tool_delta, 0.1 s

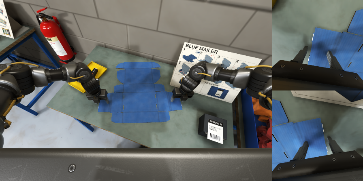R 276 730 380, -6 100 0, 100 6 3, 65. L -226 730 366, 6 100 0, 100 -6 3, 65. Base. Head 0 58. Camera 744, 0 85 53, 100 0 0

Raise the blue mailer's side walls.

R500494502500500500501 L500507502500500500500
